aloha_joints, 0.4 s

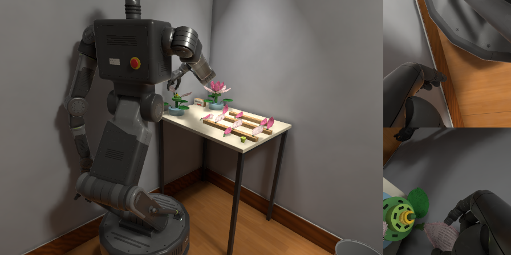R joints 58 3 -49 58 84 -89 -111, 494 67 925, 24 33 -91, -82 58 0, 24, tips 16 20 125, 16 73 125, 6 45 63, -10 43 56, -22 42 51. L joints -24 13 -29 32 -13 -13 43, -154 289 415, -67 10 -73, -74 -3 67, 96, tips 15 12 123, 21 -106 124, 4 -106 125, -13 -107 122, -28 -104 102. Torso joints 353. Base. Camera -910 -615 1256, 87 33 -36, 37 -93 3
[-0.412, 0.233, -0.514, 0.567, -0.226, -0.225, 0.746, 1.00, 0.015, 0.012, 0.123, 0.021, -0.106, 0.124, 0.004, -0.106, 0.125, -0.013, -0.107, 0.122, -0.028, -0.104, 0.102, 1.020, 0.046, -0.850, 1.005, 1.459, -1.556, -1.942, 0.25, 0.016, 0.020, 0.125, 0.016, 0.073, 0.125, 0.006, 0.045, 0.063, -0.010, 0.043, 0.056, -0.022, 0.042, 0.051, 0.353, 0.000, 0.000, 0.000]

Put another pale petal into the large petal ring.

[-0.412, 0.233, -0.514, 0.566, -0.226, -0.224, 0.746, 1.00, 0.015, 0.012, 0.123, 0.021, -0.106, 0.124, 0.004, -0.106, 0.125, -0.013, -0.107, 0.122, -0.028, -0.104, 0.102, 1.016, 0.055, -0.848, 1.018, 1.458, -1.557, -1.939, 0.09, 0.017, 0.035, 0.122, 0.017, 0.058, 0.122, 0.006, 0.045, 0.063, -0.010, 0.044, 0.056, -0.021, 0.042, 0.051, 0.353, 0.000, 0.000, 0.000]
